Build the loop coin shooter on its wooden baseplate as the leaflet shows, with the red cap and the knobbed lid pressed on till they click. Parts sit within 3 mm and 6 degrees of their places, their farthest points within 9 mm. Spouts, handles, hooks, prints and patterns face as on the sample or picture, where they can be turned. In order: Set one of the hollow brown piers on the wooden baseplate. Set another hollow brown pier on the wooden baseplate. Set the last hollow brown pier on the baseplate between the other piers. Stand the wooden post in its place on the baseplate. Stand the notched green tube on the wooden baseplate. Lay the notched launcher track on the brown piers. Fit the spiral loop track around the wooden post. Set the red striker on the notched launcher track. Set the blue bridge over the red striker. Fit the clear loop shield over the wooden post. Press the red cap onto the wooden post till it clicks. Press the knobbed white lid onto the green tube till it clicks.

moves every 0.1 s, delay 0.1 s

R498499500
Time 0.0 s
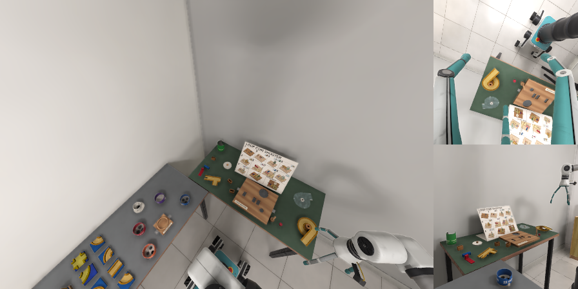C550 R616704260500600500423500564175t500404700i583548700m417548700e620615173 E540550

R498502500e497499498
R498509500e491493501
R499518500e486491504
R498526501e484494506
R499529500e485500507
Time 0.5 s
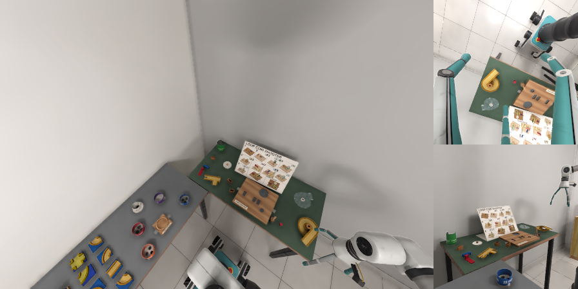C550 R615705259500600500423500564175t500404700i583548700m417548700e615606174 E540550

R499527500e487504506
R499524500e487505505
R498518500e485505504
Re485500502
hold
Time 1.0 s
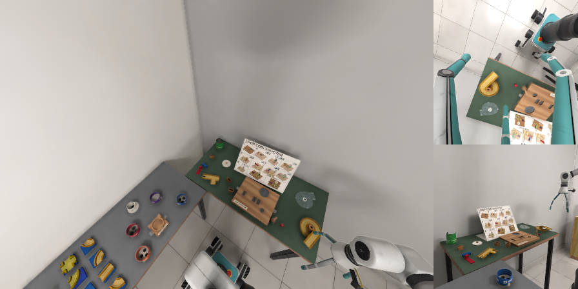C550 R612704255500600500423500564175t500404700i583548700m417548700e605596174 E540550

hold
hold
hold
hold
B502503506
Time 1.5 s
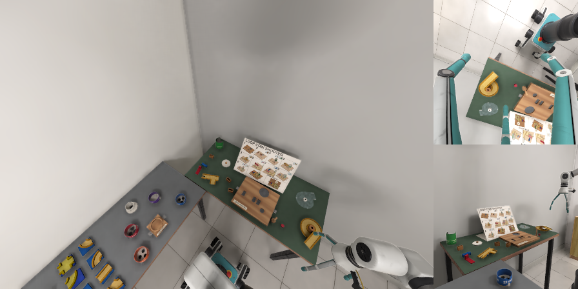C550 R612704255500600500423500564175t500404700i583548700m417548700e604595174 E540550

B506508517
B510515530
B513521542
R496498503 B516526552
B519530561
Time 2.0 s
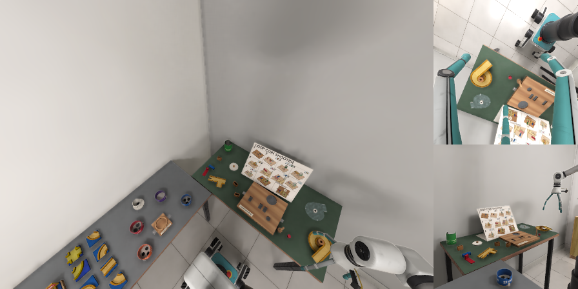C550 R610704257500600500423499564175t500404700i583548700m417548700e602594177 E540550

B521534568
B522536573
B522538576
B523538577
B523537577
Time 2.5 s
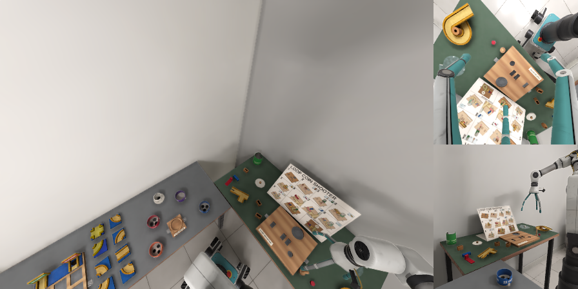C550 R611704256500600500423500564175t500404700i583548700m417548700e603594175 E540550

B522536574
B520534568
B518530561
B516525552
B513520542
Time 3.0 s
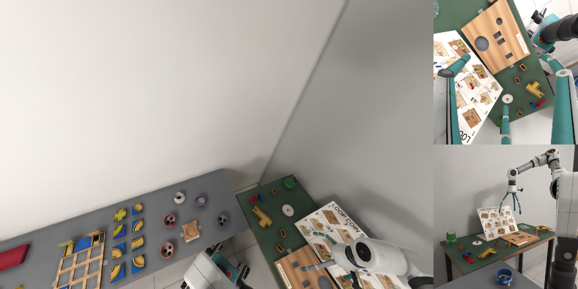C550 R612704254500600500423500564175t500404700i583548700m417548700e605595173 E540550

B509515530
B506509518
hold
hold
hold
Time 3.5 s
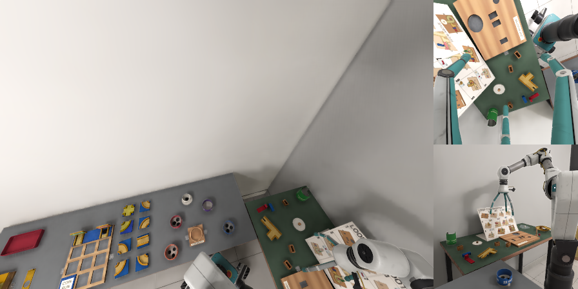C550 R613704254500600500423500564175t500404700i583548700m417548700e605595172 E540550

hold
hold
hold
hold
hold
